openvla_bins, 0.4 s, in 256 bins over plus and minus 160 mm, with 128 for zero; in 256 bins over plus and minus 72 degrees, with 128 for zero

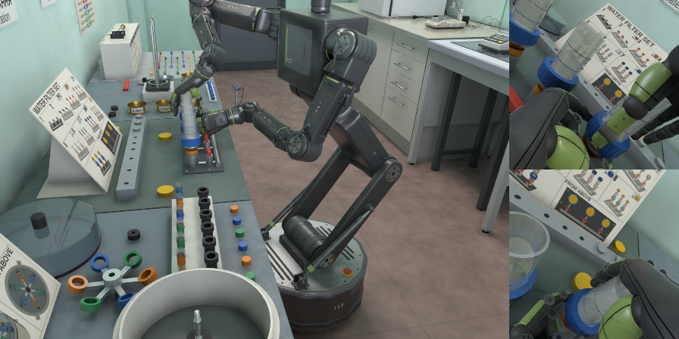R -241 -206 1497, -1 88 47, -100 1 -4, 68, tips 15 5 124, 22 89 126, 4 88 125, -13 88 122, -27 87 110. L -232 -179 1507, -88 -1 47, 43 -43 80, 29, tips 15 -17 124, 15 -76 125, 6 -45 63, -11 -43 56, -22 -41 51. Base. Camera 1409, 1 -88 -47

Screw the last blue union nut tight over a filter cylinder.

128 127 129 129 63 93 179 128 128 128 128 128 128 128 128 128 128 128 128 128 128 128 128 128 128 128 128 128 37 128 128 128 128 128 128 128 128 128 128 128 128 128 128 128 128 128 128
